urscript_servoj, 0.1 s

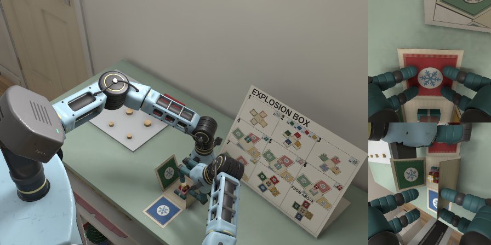R joints 74 12 -77 72 -76 74 -61, 466 101 89, -26 56 -79, 33 -72 -62, 30, tips 19 -23 109, 19 24 110, -19 23 109, -19 -23 109. L joints 93 29 -114 74 -81 69 -23, 555 178 -4, 1 0 -100, 42 -91 0, 35, tips 19 25 110, 19 -25 110, -19 -25 110, -19 25 110. Torso joints 634. Base. Camera 119 -651 1121, 30 67 -68, 92 -40 0
servoj([1.2874, 0.2042, -1.3407, 1.2519, -1.3206, 1.2871, -1.0585]) # right
rq_move(185) # right
set_thumb([0.019, -0.023, 0.109]) # right
set_index([0.019, 0.024, 0.110]) # right
set_middle([-0.019, 0.023, 0.109]) # right
set_ring([-0.019, -0.023, 0.109]) # right
servoj([1.6186, 0.5139, -1.9909, 1.2873, -1.4196, 1.1998, -0.3944]) # left
rq_move(176) # left
set_thumb([0.019, 0.025, 0.110]) # left
set_index([0.019, -0.025, 0.110]) # left
set_middle([-0.019, -0.025, 0.110]) # left
set_ring([-0.019, 0.025, 0.110]) # left
set_torso([0.634])
set_base([0.000, 0.000, 0.0000])

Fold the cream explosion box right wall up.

servoj([1.2385, 0.1711, -1.3081, 1.2292, -1.2823, 1.2427, -1.0880]) # right
rq_move(186) # right
set_thumb([0.019, -0.023, 0.110]) # right
set_index([0.019, 0.023, 0.110]) # right
servoj([1.6109, 0.5102, -1.9942, 1.2812, -1.4227, 1.1932, -0.3943]) # left
rq_move(174) # left
set_thumb([0.019, 0.027, 0.110]) # left
set_middle([-0.019, -0.027, 0.111]) # left
set_ring([-0.019, 0.029, 0.111]) # left
set_base([0.000, 0.000, 0.0001])
